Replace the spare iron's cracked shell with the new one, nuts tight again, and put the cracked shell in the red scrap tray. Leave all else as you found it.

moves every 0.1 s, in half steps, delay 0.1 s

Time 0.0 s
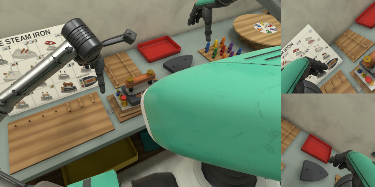C548 R552590404500600500466500594096t515488623i521606624m504606625r487607622l472604602e628587354 L468602357500600500533500406096t515512623i521394624m504394625r487393622l472396602e415585282

hold
B500497505
B502491518
B504482535
B506475551
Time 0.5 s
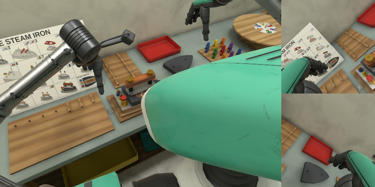C548 R547590406500600500461500592096t515488623i521606624m504606625r487607622l472604602e626587361 L466602354500600500537500407096t515512623i521394624m504394625r487393622l472396602e418585277

L503500503 B507469562
B508466567
B507466567
B507470562
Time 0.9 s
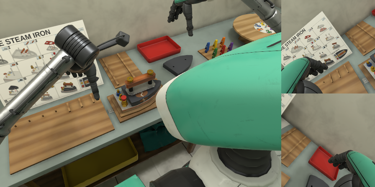C548 R532590413500600500445500583096t515488623i521606624m504606625r487607622l472604602e617587382 L462602347500600500554500416096t515512623i521394624m504394625r487393622l472396602e427585262

R499498497 B505475551
B504483535
R499498497 B502491517
hold
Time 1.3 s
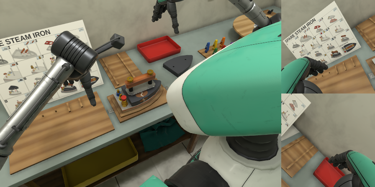C548 R522590415500600499436500577096t515488623i521606624m504606625r487607622l472604602e610587394 L459602343500600499562500422096t515512623i521394624m504394625r487393622l472396602e434585254

hold
hold
hold
hold
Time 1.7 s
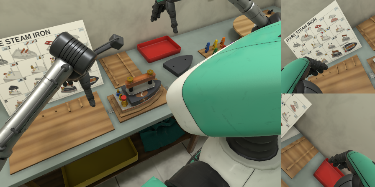C548 R522590415500600500436500577096t515488623i521606624m504606625r487607622l472604602e610587394 L459602342500600500563500422096t515512623i521394624m504394625r487393622l472396602e434585254

hold
Li498500500m500512501r500507501l500501501
Li496500500m500543488r500533498l501518507
Li495500500m501559464r501561474l505549500
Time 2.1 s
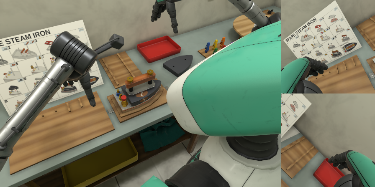C548 R522590415500600500436500577096t515488623i521606624m504606625r487607622l472604602e610587394 L459602342500600500562500422088t515512623i518395624m504424621r488415622l473406607e434585254

Lm502544454r502555453l507563474
Li498500500m502520465r500531451l505544454
Lr501507469l501516459
Lm500502493
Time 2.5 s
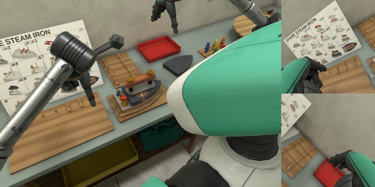C548 R522590415500600500436500577096t515488623i521606624m504606625r487607622l472604602e610587394 L459602342500600500562500422072t515512623i516395624m506456579r489460571l478462567e434585254

Lr501500496l501500496
R513498498 Lm500500497l501500498
R539498499500504500500 Lr500500499
R568500498500508500500
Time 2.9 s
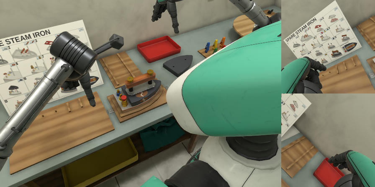C548 R525590415500600500437500578096t515488623i521606624m504606625r487607622l472604602e613587393 L459602342500600500562500422072t515512623i515394624m506456575r490460567l479461561e434585254

R594500498500510500500 Ll500500499
R607498497500510500500
R611498496500510500500
R609498495498512499500
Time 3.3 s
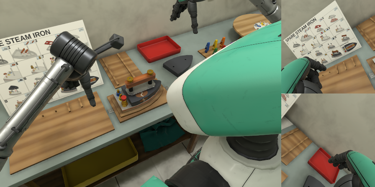C548 R548590414499600500444499583096t515488623i521606624m504606625r487607622l472604602e630589385 L459602342500600500562500422072t515512623i515394624m506456575r490460566l479461560e434585254

R609498495498512499500
R609498495501510498500
R609500495501510498500
R601498497498510499500
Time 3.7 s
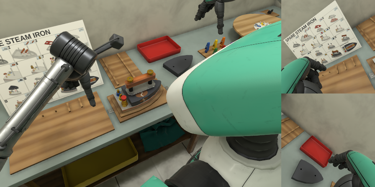C548 R568590413500600501449499586096t515488623i521606624m504606625r487607622l472604602e648591371 L459602342500600500562500422072t515512623i515394624m506456575r490460566l479461560e434585254

R585498498498510499500
R560498497e529506459
R528500499e512508483
R506500500
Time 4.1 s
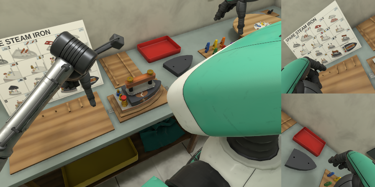C548 R581590413499600500453500588096t515488623i521606624m504606625r487607622l472604602e655592362 L459602342500600500562500422072t515512623i515394624m506456575r490460566l479461560e434585254

hold
hold
hold
hold
L504498506
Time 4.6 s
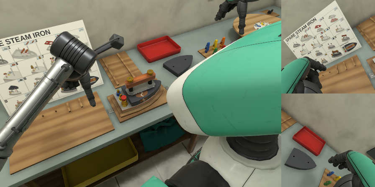C548 R581590413500600500453500588096t515488623i521606624m504606625r487607622l472604602e655592362 L459602342500600500562500422072t515512623i515394624m506456575r490460566l479461560e434585254

L512492519500504500500
L526484541500508500500
L543478559502510501500
L560476571502512501500
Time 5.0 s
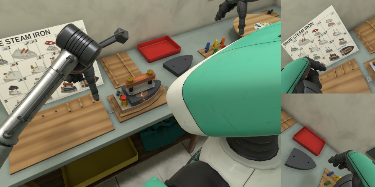C548 R581590413500600500453500588096t515488623i521606624m504606625r487607622l472604602e655592362 L464599350500600500559500419072t515512623i515394624m506456575r490460566l479461560e435583263

L573476576503514499500
L578478574501514498500
L573482563500512500500
L563486549500510500500e532492568
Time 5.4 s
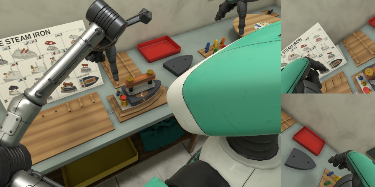C548 R581590413500600500453500588096t515488623i521606624m504606625r487607622l472604602e654592362 L481594366500600499550499414072t515512623i515394624m506456575r490460566l479461560e441579282

L544490532502508501500
L523496514
hold
hold
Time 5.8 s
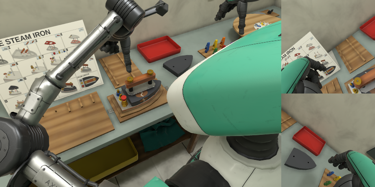C548 R581590413500600500453500588096t515488623i521606624m504606625r487607622l472604602e654592362 L485594369500600500548500412072t515512623i515394624m506456575r490460566l479461560e444578288

hold
L500500500
L501506504500504500500t500496501i500504501
L502514507500510500500t500484504i500516504m500500498r500500498l500499498
L503518510502512501500t500496501i500503501m500500499r500501500l501500500
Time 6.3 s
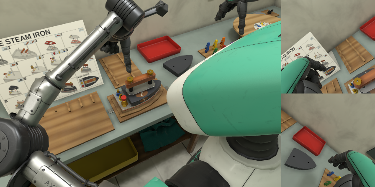C548 R581590413500600500453500588096t515488623i521606624m504606625r487607622l472604602e654592362 L485595369500600500546500411068t515510624i516397625m506456575r490460566l479461560e444579287

L503520510502512501500t500488502i500512502m500500499r500500499l500500499
L503520510502512501500t500479502i500521502m500500497r500500498l500500498
L503518510500512500500t500501499i500501499m500500501r500500501l500500501
L502518511500512500500t500506498
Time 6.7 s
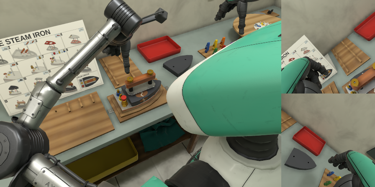C548 R581590413500600500453500588096t515488623i521606624m504606625r487607622l472604602e654592362 L486599372500600501538501408040t515491627i515417628m506456572r490460564l478461558e443582287

L502518511502512501500t500511497i500488497r500500502
L502518511502512501500t500502499i500499499
L503518510502512501500t500498500i500504500
L503518510502512501500t500496500i500505500
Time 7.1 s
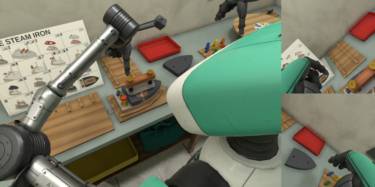C548 R581590413500600500453500588096t515488623i521606624m504606625r487607622l472604602e654592362 L486602374499600502530502405054t515501625i515407625m506456574r490460566l479461560e443585287

L503520510503512499500i500504500
L503520510501512498500t500497500i500504500
L503518510502512501500t500497500i500505500
L503518510502512501500t500496500
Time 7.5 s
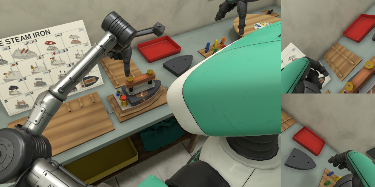C548 R581590413500600500453500588096t515488623i521606624m504606625r487607622l472604602e654592362 L487607376500600503520503402046t515496625i515414626m506456574r490460566l479461560e442588287

L503518510502512501500t500494500i500504500
L502518511502512501500t500497500i500505500l500500499
L502518511502512501500t501483499i501519498m500500498r500499498l500500498
L503518510500512500500t500500499i500501500m500501500r500499500l500500499
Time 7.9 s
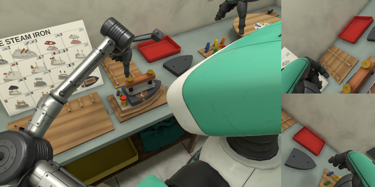C548 R581590413500600500453500588096t515488623i521606624m504606625r487607622l472604602e654592362 L488610378499600504513504401039t515491625i516419626m506456574r490460566l479461560e442591287

L503518510500512500500t499497500i499502500m500500501
L504518508502512501500t499498500i499497501m500500501r500500501l500500501
L502516507502510501500t500496500i500504500
L502514507503508499500t500495500i500504500
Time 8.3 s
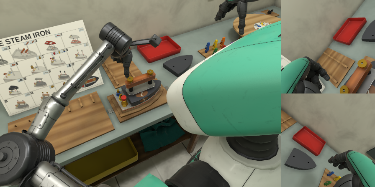C548 R581590413500600500453500588096t515488623i521606624m504606625r487607622l472604602e654592362 L488614380499600504504504400029t515485624i515424626m506457574r490459566l478461559e442594287

L502516507501508498500t500497500
L502526507500506500500t501486498i501514497m500500498r500500498l501500499
L502532505500506500500t500499500i500501500m500500501r500501500l501500500
L501522503t500495499i500505499m500499500
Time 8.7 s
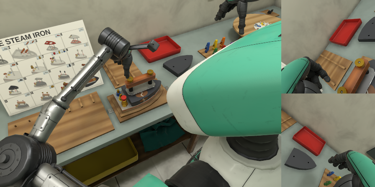C548 R581590413500600500453500588096t515488623i521606624m504606625r487607622l472604602e654592362 L489620382500600505499505400014t515475624i516434624m506457573r490460565l479461559e442597287

L500508500t499504501i499493501m500500501r500500501
hold
hold
Lt500501500
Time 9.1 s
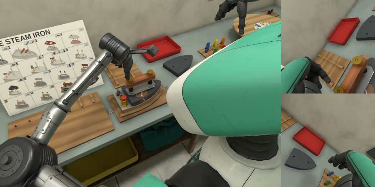C548 R581590413500600500453500588096t515488623i521606624m504606625r487607622l472604602e654592362 L489621382500600505498505400021t515479624i515428625m506456574r490460566l479461560e442597287

hold
L498498499
hold
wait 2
L503512499t500497500i500502500
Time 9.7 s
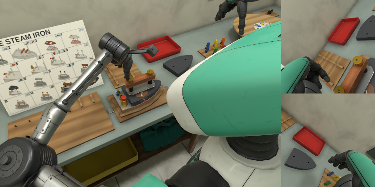C548 R581590413500600500453500588096t515488623i521606624m504606625r487607622l472604602e654592362 L489621382500600505498505400022t515479624i515427625m506457574r490460566l479461560e442597287

L506524500t501493499i501506499m500500498r500500498l500500499e499504497
L506528500499502502500t500497500i500502500m499500500r499500500l499500500
L504524501t500502500i500499500m500500501l500500501
L502522501m500500501r500500501l500500501
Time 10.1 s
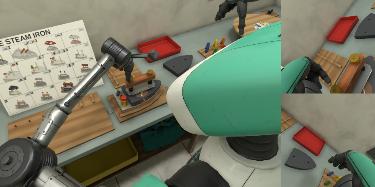C548 R581590413500600500453500588096t515488623i521606624m504606625r487607622l472604602e654592362 L490626382500600505497505400017t515475624i515430625m506457574r490460566l478461559e442599287

L502520501
hold
L501504498
hold
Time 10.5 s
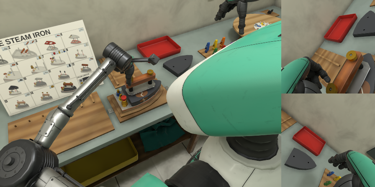C548 R581590413500600500453500588096t515488623i521606624m504606625r487607622l472604602e654592362 L490628382500600505497505400020t515478624i515428625m506457574r490460566l478461560e442600287

Lt500494500i500504500
Lt500489500i500510500
Lt500488500i500511500
Lt500497499i500503499
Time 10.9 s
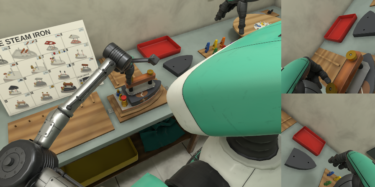C548 R581590413500600500453500588096t515488623i521606624m504606625r487607622l472604602e654592362 L490628382500600505497505400010t515471625i515435626m506457574r490460566l478461560e442600286

Lt502484494i503515494m500500498r500500498l501500498
Lt504468486i506530486m500500497r500500497l501500497
Lt505459479i507539479m500500497
Lt505460479m500500497r500500497l501500497
Lt505459479i508538479m500500497r500500497
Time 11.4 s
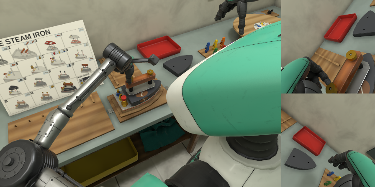C548 R581590413500600500453500588096t515488623i521606624m504606625r487607622l472604602e654592362 L490629382500600505497505400007t515469624i515437624m506456571r490460563l479461557e442600286

Lm500500497l501500498
Lm500500497r500500497l500500498
Li508539479m500500497l500500498
hold
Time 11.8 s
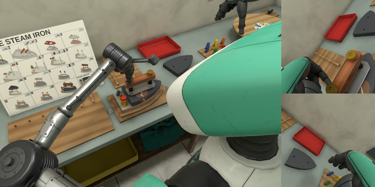C548 R581590413500600500453500588096t515488623i521606624m504606625r487607622l472604602e654592362 L490629382500600505497505400007t516468624i515436624m506456567r490460560l479461554e442600286

L502498501502492501500m500500497r500499498l500499498
L502498501502480501500
L501498503500470500500
L501498503500466500500m500499498r499499498l500499499
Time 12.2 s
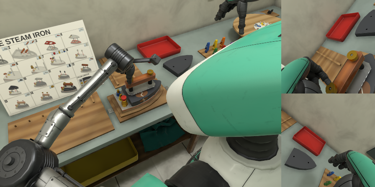C548 R581590413500600500453500588096t515488623i521606624m504606625r487607622l472604602e654592362 L490629382499600505506505400007t514468624i515436624m506456564r491459558l479460552e442600288

L501498503500464500500
L499498502500464500500
L499498502500472500500t511460479r500498499l500499499
L497498501502484501500
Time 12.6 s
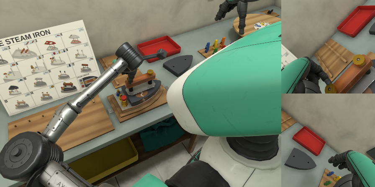C548 R581590413500600500453500588096t515488623i521606624m504606625r487607622l472604602e654592362 L490629382498600504530505405007t509468623i516437624m506455563r490459556l478459551e445599292

hold
L497498501500496500500t515460478
hold
L497498501500496500500
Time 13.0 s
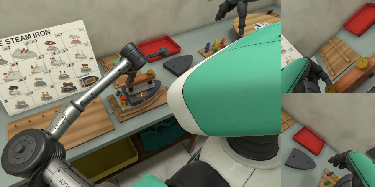C548 R581590413500600500453500588096t515488623i521606624m504606625r487607622l472604602e654592362 L490629382498600505535505406007t508468623i516437624m506455563r490457556l478458551e445599292

hold
L497498501499496502500t516459478i507537479
hold
L497498501500496500500
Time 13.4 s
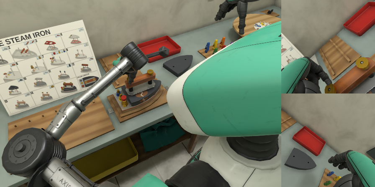C548 R581590413500600500453500588096t515488623i521606624m504606625r487607622l472604602e654592362 L490629382498600504536505407007t508468623i516437624m506455563r490457556l478458551e445598293

Lt517459478i507537480e500492500
L497498501500496500500
Lt518459477
L498498499500496500500
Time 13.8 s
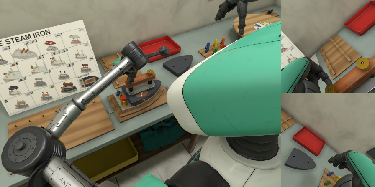C548 R581590413500600500453500588096t515488623i521606624m504606625r487607622l472604602e655592362 L490629382498600504538505408007t509468623i516437624m506455563r490457556l478458551e445597293

hold
L497498501500496500500
L498498499500496500500t519458477
L498498499500494500500
hold
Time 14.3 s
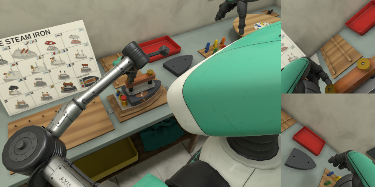C548 R581590413500600500453500588096t515488623i521606624m504606625r487607622l472604602e655592362 L490629382498600504540505408007t509468623i517437624m506455563r490457556l478458551e446597293

hold
L498498499500496500500t520458476i507536480
hold
L500498500500494500500
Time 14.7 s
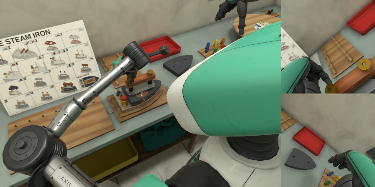C548 R581590413500600500453500588096t515488623i521606624m504606625r487607622l472604602e655592362 L490629382498600504541505409007t510468623i517437624m506455563r490457556l478458551e446597293

hold
L500498500
L500498500500496500500
L500498500500494500500
hold
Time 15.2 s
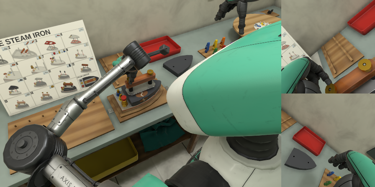C548 R581590413500600500453500588096t515488623i521606624m504606625r487607622l472604602e655592362 L490629382498600504543505410007t510468623i517437624m506455563r490457556l478458551e446597294

L500498500502494501500
hold
L500498500500496500500
L500498500500496500500
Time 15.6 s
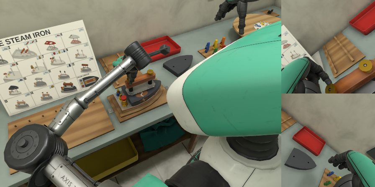C548 R581590413500600500453500588096t515488623i521606624m504606625r487607622l472604602e655592362 L490629382498600505544505411007t510468623i517437624m506455563r490457556l478458551e446597294

L500498500500494500500
hold
hold
L500498500500496500500
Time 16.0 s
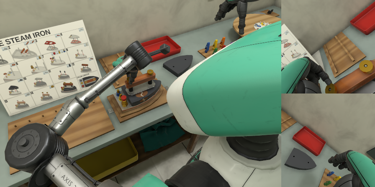C548 R581590413500600500453500588096t515488623i521606624m504606625r487607622l472604602e655592362 L490629382498600505546505411007t510468623i517437624m506455563r490457556l478458551e446597294

L500498500500494500500
hold
L500498500500494500500
hold
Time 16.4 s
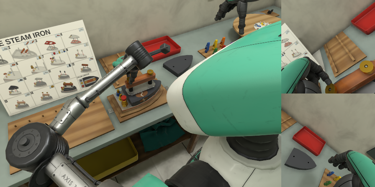C548 R581590413500600500453500588096t515488623i521606624m504606625r487607622l472604602e655592362 L490629382498600504547505412007t510468623i517437624m506455563r490457556l478458551e447597295

hold
L500498500500496500500
hold
hold
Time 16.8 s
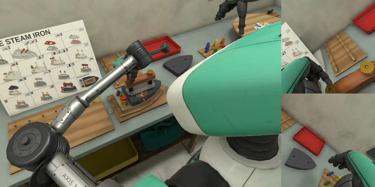C548 R581590413500600500453500588096t515488623i521606624m504606625r487607622l472604602e655592362 L490629382498600504549505413007t510468623i517437624m506455563r490457556l478458551e447597295

L500498500500496500500
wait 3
L500498500500496500500
hold
hold
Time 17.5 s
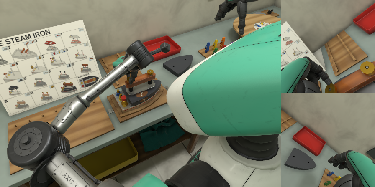C548 R581590413500600500453500588096t515488623i521606624m504606625r487607622l472604602e655592362 L490629382498600504550505414007t510468623i517437624m506455563r490457556l478458551e447597296

L500498500502496501500
hold
L500498500500496500500
hold
L500498500500496500500
